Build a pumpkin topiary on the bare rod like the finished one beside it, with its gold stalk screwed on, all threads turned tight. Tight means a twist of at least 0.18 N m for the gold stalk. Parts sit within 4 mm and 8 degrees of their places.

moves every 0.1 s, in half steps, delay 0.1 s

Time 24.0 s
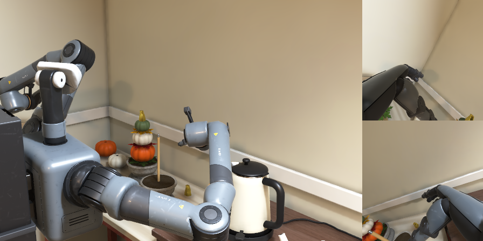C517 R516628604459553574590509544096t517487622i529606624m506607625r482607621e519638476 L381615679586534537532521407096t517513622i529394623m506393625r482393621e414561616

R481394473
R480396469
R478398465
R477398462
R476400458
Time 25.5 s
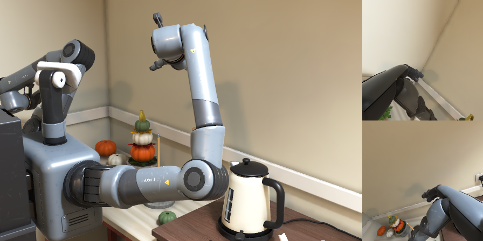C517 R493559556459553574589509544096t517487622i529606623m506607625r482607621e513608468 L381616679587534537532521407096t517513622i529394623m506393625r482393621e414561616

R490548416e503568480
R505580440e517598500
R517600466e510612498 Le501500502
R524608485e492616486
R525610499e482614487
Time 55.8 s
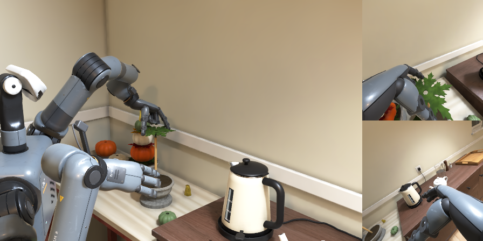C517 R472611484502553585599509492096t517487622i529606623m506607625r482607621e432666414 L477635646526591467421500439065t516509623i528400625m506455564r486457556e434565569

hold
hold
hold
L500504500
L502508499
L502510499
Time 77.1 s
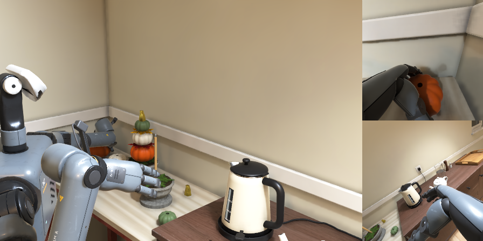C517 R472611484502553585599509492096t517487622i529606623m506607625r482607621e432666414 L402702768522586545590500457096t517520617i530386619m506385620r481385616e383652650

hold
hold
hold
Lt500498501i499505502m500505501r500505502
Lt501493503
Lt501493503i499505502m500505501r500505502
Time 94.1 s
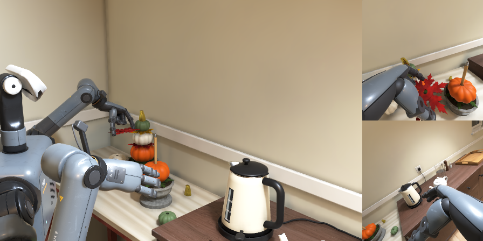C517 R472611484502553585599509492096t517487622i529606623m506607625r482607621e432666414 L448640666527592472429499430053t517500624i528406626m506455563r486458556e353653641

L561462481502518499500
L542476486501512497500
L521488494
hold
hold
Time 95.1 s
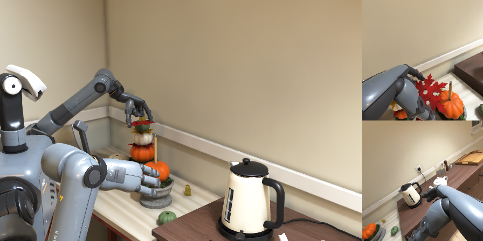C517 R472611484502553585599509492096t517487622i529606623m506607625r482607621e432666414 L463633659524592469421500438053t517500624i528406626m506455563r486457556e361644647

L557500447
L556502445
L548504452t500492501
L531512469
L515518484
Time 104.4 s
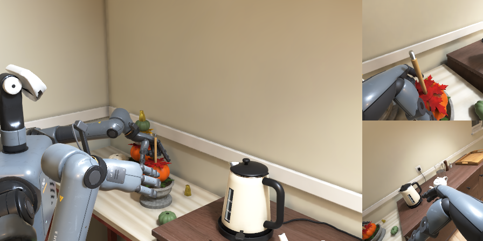C517 R472611484502553585599509492096t517487622i529606623m506607625r482607621e432666414 L477669646523592469421499438070t517513622i529396624m506456575r487460566e358648645

L484446519
L470444535
L459440545500494500500
L451438551500488500500
L436444552500482500500e474506486
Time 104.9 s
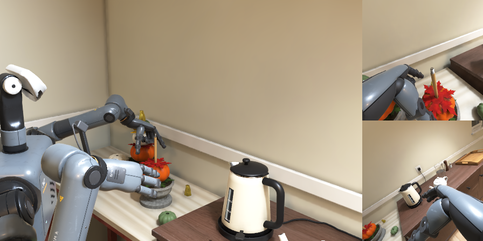C517 R472611484502553585599509492096t517487622i529606623m506607625r482607621e432666414 L470653654525592470423500436070t517513622i529396624m506456575r487460566e356649644

L424456554500474500500
L419468556500472500500
L418480561500472500500
L420490564500470500500
L420496566500470500500
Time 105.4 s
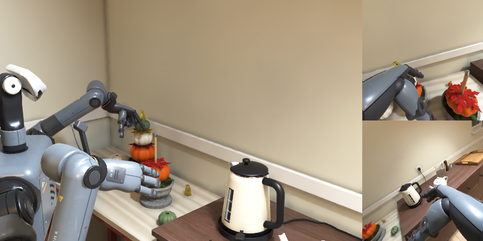C517 R472611484502553585599509492096t517487622i529606623m506607625r482607621e432666414 L449644670533592476441500419070t517513622i529396624m506456575r487460566e347654637

L421502568500472500500e466514472
L422508570502472499500e469510473
L427514572502472499500e476510477
L432522575499470498500e481510479
L439532576499470498500
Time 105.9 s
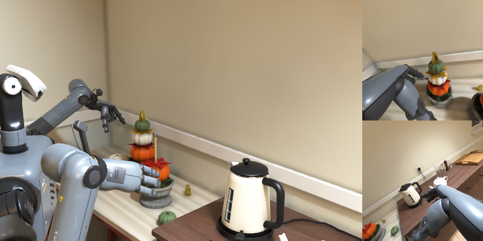C517 R472611484502553585599509492096t517487622i529606623m506607625r482607621e432666414 L428646690539591486465501406070t517513622i529396624m506456575r487460566e340657631

L445540576500472500500
L454550577500472500500
L464560575502470499500
L478568572502470499500
L490574570502472499500
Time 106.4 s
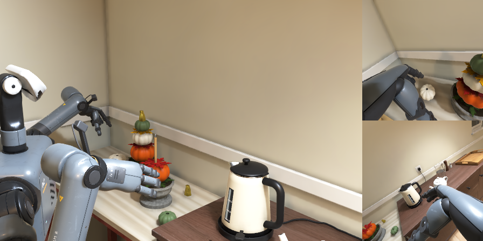C517 R472611484502553585599509492096t517487622i529606623m506607625r482607621e432666414 L415659711542591497492500400070t517513622i529396624m506456575r487460566e340661628

L501580566502472499500e520514507
L514584559501470497500e525516510
L523584549501470497500
L528578541502474499500
L526560531502480499500
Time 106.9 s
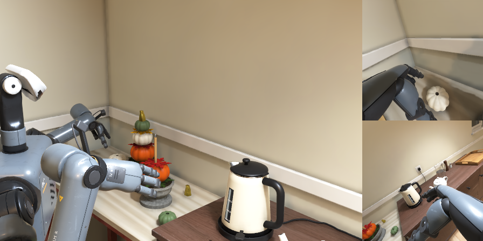C517 R472611484502553585599509492096t517487622i529606623m506607625r482607621e432666414 L417681727543590508518500402070t517513622i529396624m506456575r487460566e347666631

L522538519502488499500
L512518508500494500500
hold
hold
hold
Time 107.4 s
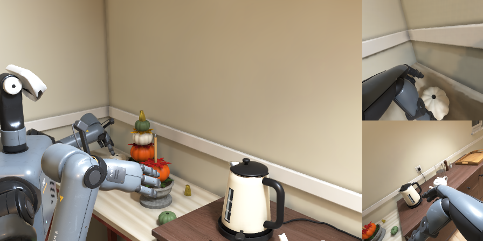C517 R472611484502553585599509492096t517487622i529606623m506607625r482607621e432666414 L421689731542590511526500404070t517513622i529396624m506456575r487460566e351668632

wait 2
Lm500500505r500500502
Li500499499m500495523r500501516
Lm500471543r500486541
Li500498499m500449542r497457551
Lm500444523r495434534
Lm500470505r496454512
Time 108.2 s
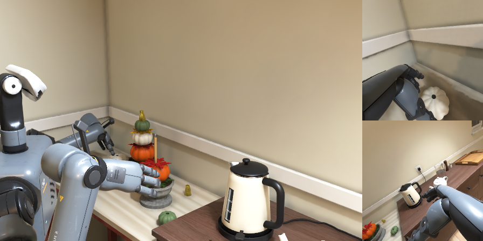C517 R472611484502553585599509492096t517487622i529606623m506607625r482607621e432666414 L421689731542590511526500403088t517513622i529398625m506418624r486433618e351668632

Lm500484499r498479499
Lr499491498
hold
Lm500499500
L500502500
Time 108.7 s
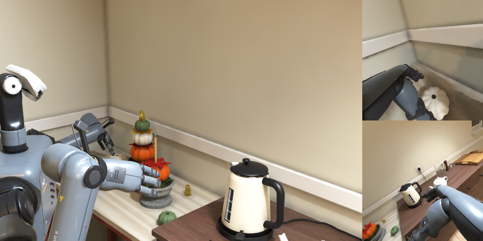C517 R472611484502553585599509492096t517487622i529606623m506607625r482607621e432666414 L421689731542590511526500403096t517513622i529398625m506393625r482394621e351668632

L508514499
L518532497
L525546499
L529550502502498499500
L525546503e515512501
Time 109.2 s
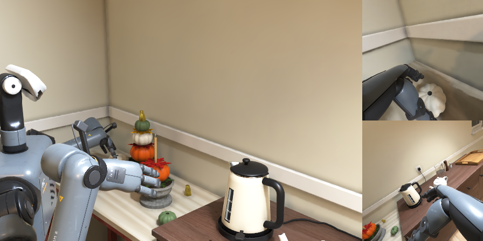C517 R472611484502553585599509492096t517487622i529606623m506607625r482607621e432666414 L425696731542590511526500404096t517513622i529398625m506393625r482393621e355671632

L518540504
L510524503
L504508500
hold
hold
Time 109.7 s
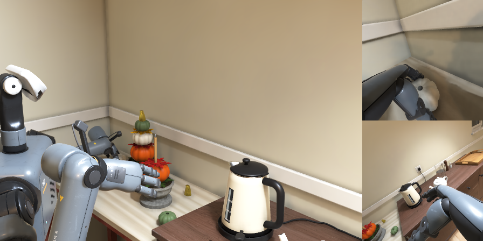C517 R472611484502553585599509492096t517487622i529606623m506607625r482607621e432666414 L429703732542590512527501404096t517513622i529398625m506393625r482393621e357672632

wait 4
Lt501491502i500498499m500505501r500505501
Lt502488503i500504501
Lt502488503i499505502m500505501r500505501
Lt502488502i499505502m500505501r500505501
Lt501488501i499505501m500505500r500505501
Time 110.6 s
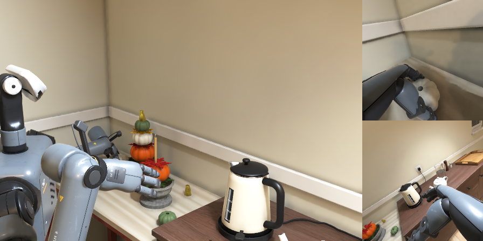C517 R472611484502553585599509492096t517487622i529606623m506607625r482607621e432666414 L428703732542590512527501404085t519502624i528402626m506399626r483400622e356672632

Lt501490501m500505500r500505501
Lm500505500r500505501
Li500504501m500505500r500505501
Lt501490501i500503501m500505500r500505501
Lm500505500r500505500
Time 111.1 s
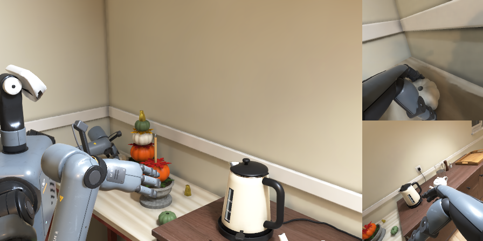C517 R472611484502553585599509492096t517487622i529606623m506607625r482607621e432666414 L428703732542590512527501404079t519500624i528404626m506406626r483408624e356672632

hold
hold
L499476496500502500500
L493450492500504500500
L483426478500512500500
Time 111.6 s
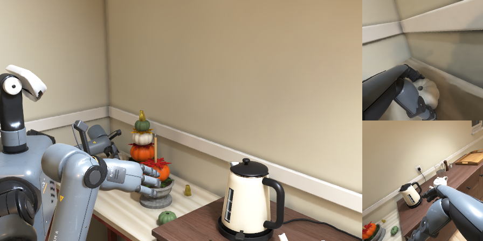C517 R472611484502553585599509492096t517487622i529606623m506607625r482607621e432666414 L428698731542590512526501403077t519499624i528404627m506407626r484411623e355671632

L474414465500522500500
L474406452498526501500r500505500
L480406448498526501500i500503501e453466490
L492406443500526500500r500505500e460468491
L498408439500526500500i500504501r500505500e473474495
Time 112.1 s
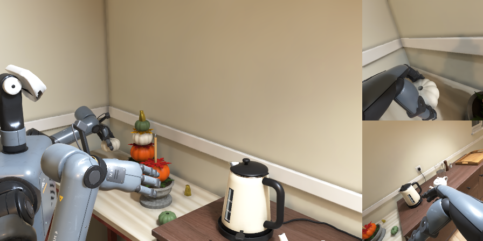C517 R472611484502553585599509492096t517487622i529606623m506607625r482607621e432666414 L422674718544590503504501400075t519498625i528406627m506408626r484414623e343663630

L508412435497526499500e483478500
L518412434497528499500e492476507
L526416433498528501500
L533420430498526501500
L540424430500526500500
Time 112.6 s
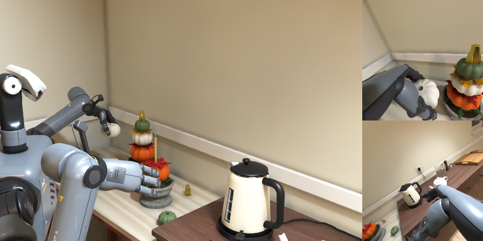C517 R472611484502553585599509492096t517487622i529606623m506607625r482607621e432666414 L427650699543590491479500402074t519498625i528406627m506409626r484416623e341657632

L546428429500526500500
L550434428498526501500
L554438428497526499500e526468531
L561440428499526498500
L565444429500526500500
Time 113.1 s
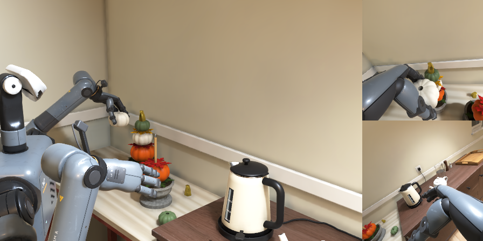C517 R472611484502553585599509492096t517487622i529606623m506607625r482607621e432666414 L441632679540590481456501410073t519498625i528407627m506409626r484417623e348650639

L567450428498526501500
L571454428498526501500
L573460428499526498500
L576466429499526498500e543450524
L578474430500526500500e537446520
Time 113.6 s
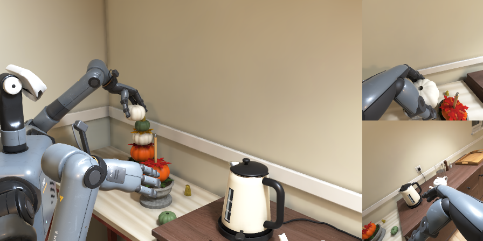C517 R472611484502553585599509492096t517487622i529606623m506607625r482607621e432666414 L461621659533590472436500424073t519498625i528407627m506409626r484417623e360638648

L581484431499526498500
L573506438499524498500
L561528451499522498500i500503501m500502500
L536538471499514498500m500503500
L514538491i500504501
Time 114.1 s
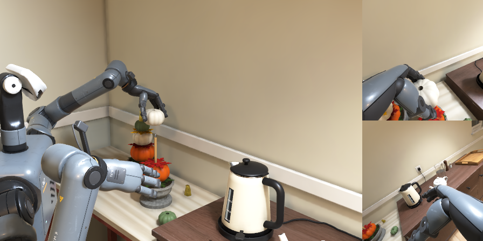C517 R472611484502553585599509492096t517487622i529606623m506607625r482607621e432666414 L478623644527590466421500438072t520498625i528408627m506410626r484417623e368629650

L502526499m500503500
hold
L500500500
hold
hold
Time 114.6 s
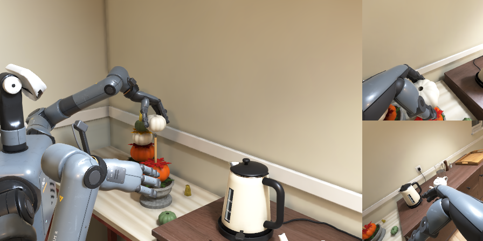C517 R472611484502553585599509492096t517487622i529606623m506607625r482607621e432666414 L478627644527590466421500438071t519498625i528409628m506411626r484417623e367631650

hold
L501506502
L503520501
L503530501
L501536502
L498546501
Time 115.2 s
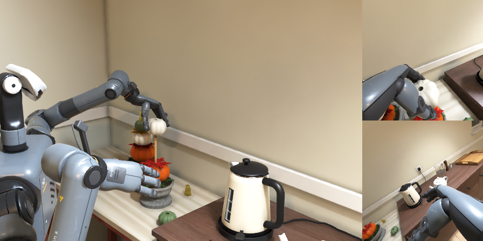C517 R472611484502553585599509492096t517487622i529606623m506607625r482607621e432666414 L479632645527590466421500438071t519498625i527409628m506411626r484418623e365633650

L497560499
L500570500
L500578500
L500574500
L500566500i500503501m500502500r500502500
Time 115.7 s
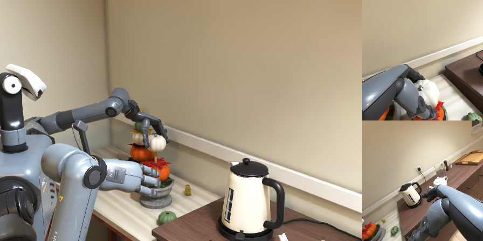C517 R472611484502553585599509492096t517487622i529606623m506607625r482607621e432666414 L479651645527590466421500438071t519498625i527410628m506411626r484418623e360640647

L498552501m500503500r500503500
L498538501i500503501r500503500
L500524500i500503501m500504500
Li500504501
hold
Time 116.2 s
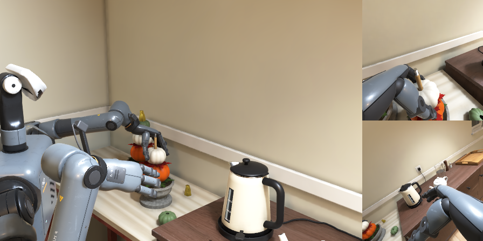C517 R472611484502553585599509492096t517487622i529606623m506607625r482607621e432666414 L479660645528590466421501438070t519498625i527411628m506413626r484419623e357642646

hold
Lt500495500i500503500m500502500
Lt500498500i500501500m500501500r500501500
Lt500501500i500499500m500499500r500499500
Li500497500m500498500r500498500
Lt500501501i500496500m500497500r500497500
Lt500502501i500496500m500497500r500497500
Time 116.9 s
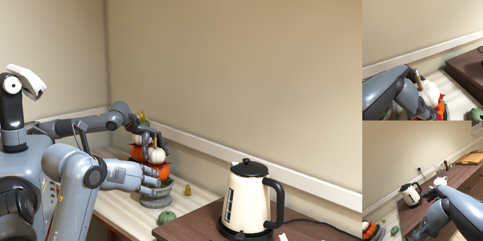C517 R472611484502553585599509492096t517487622i529606623m506607625r482607621e432666414 L479660645527590466421501438072t519500624i527411628m506412626r484418623e357642646

Lt500506500i501495499m500493500r499493499
Lt499511497i501491498m500484499r499487498
Lt498511496i501491497m500484498r499484498
Lt498508497i501491497m500490498r499487499
Lt499502499r499489499
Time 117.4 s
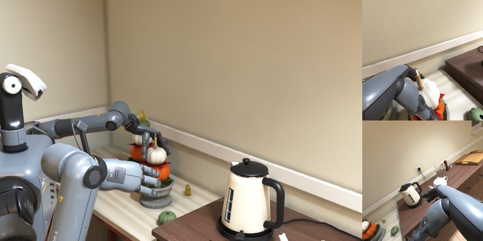C517 R472611484502553585599509492096t517487622i529606623m506607625r482607621e432666414 L479660645527590466421500438096t518512622i528401626m506394625r483401622e357642646

Li501494498
hold
hold
Li500496499
hold
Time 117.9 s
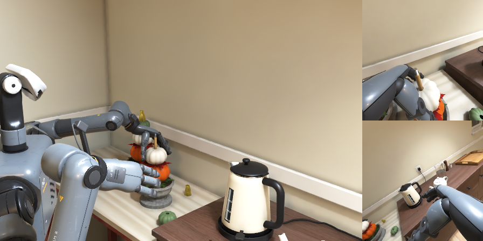C517 R472611484502553585599509492096t517487622i529606623m506607625r482607621e432666414 L479660645527590466421500438096t518513622i529397625m506393624r482393621e357642646

hold
hold
Lt499500500
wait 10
L498478501
L496458506
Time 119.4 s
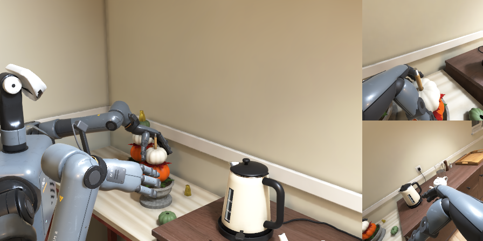C517 R472611484502553585599509492096t517487622i529606623m506607625r482607621e432666414 L479660645527590466421500438096t517513622i529394623m506393624r482393621e358642646

L486448520500502500500
L472446534500500500500
L457442546500492500500
L444446551501484502500
L428466548499474503500
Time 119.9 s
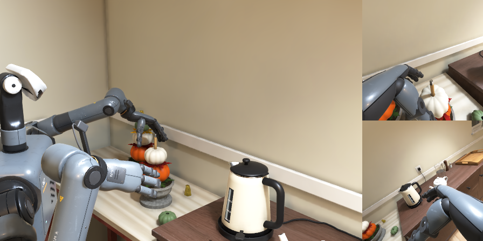C517 R472611484502553585599509492096t517487622i529606623m506607625r482607621e432666414 L471645653529590467424501435096t517513622i529394623m506393624r482393621e356644645

L414486545500464504500e451522471
L408502545501458504500e444524464
L408512545501458504500e444526459
L408518545500458504500e447526456
L408522545500458504500e450522453
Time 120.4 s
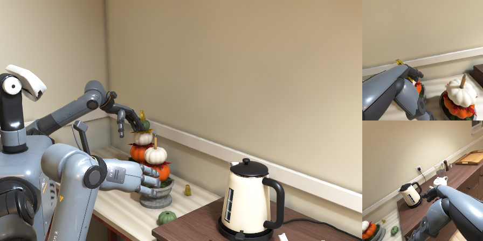C517 R472611484502553585599509492096t517487622i529606623m506607625r482607621e432666414 L448644666536590478451499413096t517513622i529394623m506393624r482393621e342651635

L410526545501458504500e456524452
L410528545502460506500e475540456
L412530544500460506500e479542456
L416534542500460504500e474526454
L414536543501458504500e472520453
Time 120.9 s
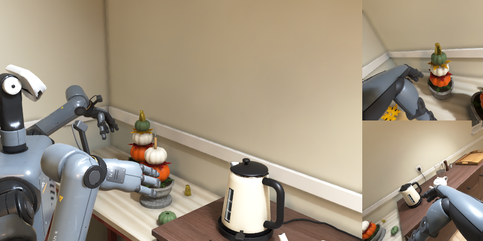C517 R472611484502553585599509492096t517487622i529606623m506607625r482607621e432666414 L423651679539592493487497401096t517513622i529394623m506393624r482393621e333660622

L413536541501458504500e491536459
L415540541500458504500e497536463
L419546541500458504500
L421550540501460504500
L423552540501460504500
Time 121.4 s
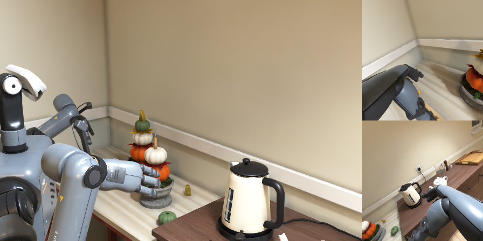C517 R472611484502553585599509492096t517487622i529606623m506607625r482607621e432666414 L400663690536593508527498404096t517513622i529394623m506393624r482393621e330667611

L426558536500458504500
L432564534500458504500
L443570530501460504500e499512479
L455572523501464504500e503514484
L473560512501472504500e507516489
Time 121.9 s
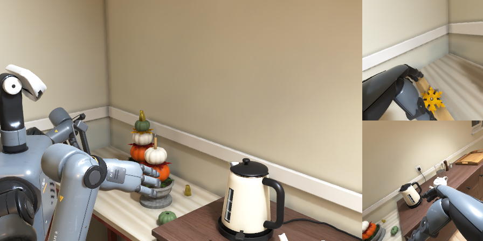C517 R472611484502553585599509492096t517487622i529606623m506607625r482607621e432666414 L382680700528594520561499420096t517513622i529394623m506393624r482393621e330671605

L489544504501482502500e509514495
L496524501
L500508500500498500500
hold
hold
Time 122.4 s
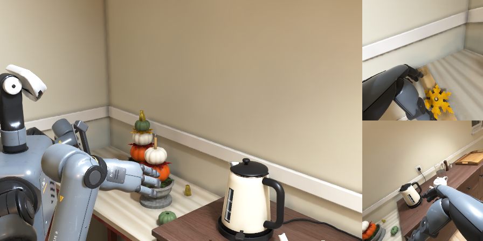C517 R472611484502553585599509492096t517487622i529606623m506607625r482607621e432666414 L379688701524594524569500428096t517513622i529394623m506393624r482393621e331673604

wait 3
Lm500502500
Lm500520499r501511501
Lm500544487r504542495
Li500501500m500554464r505563468
Lm500540458r503549449
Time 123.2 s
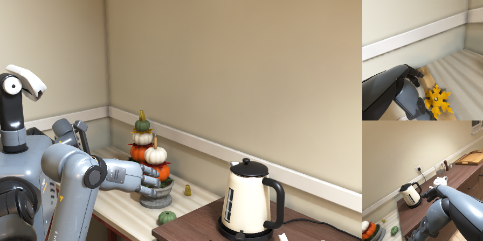C517 R472611484502553585599509492096t517487622i529606623m506607625r482607621e432666414 L379688701524594523569500428079t517513622i529395624m506439609r486439612e331673604

Lm500517470r501521455
hold
Lm500501494r500500493
Lm500500496
Lm500500497r500500499
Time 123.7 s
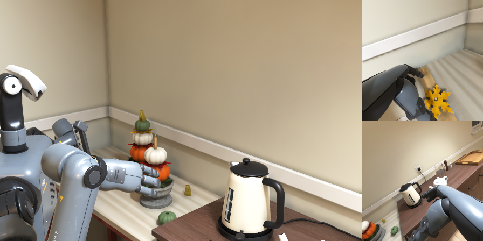C517 R472611484502553585599509492096t517487622i529606623m506607625r482607621e432666414 L379688701524594523569500428070t517513622i529395623m506456576r487460567e331673604

hold
L503506501500496500500t500495502i499505502
L508524504500488500500
L515542505500484500500
L516552509500486500500i500502500
L515554511500492500500e515514505
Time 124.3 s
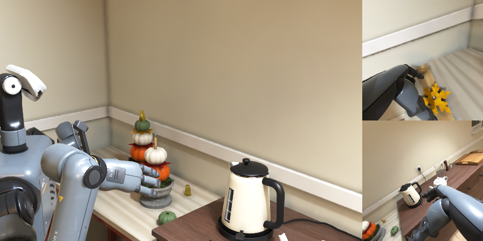C517 R472611484502553585599509492096t517487622i529606623m506607625r482607621e432666414 L381694702522594525575500434063t517508623i528400625m506456575r487460567e335677605

L511546511e510508503
L507532508e507506502
L503518503e504504499
hold
L500500500
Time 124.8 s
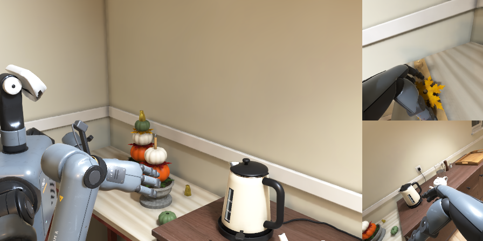C517 R472611484502553585599509492096t517487622i529606623m506607625r482607621e432666414 L383703704522594526577500436063t517508623i528400625m506456575r487460567e336678606

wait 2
Lt500496500i500504500
L500498500t500490500i499510500
Lt500488500i499512500
Lt500489500i499511500
Lt500489500i499510500
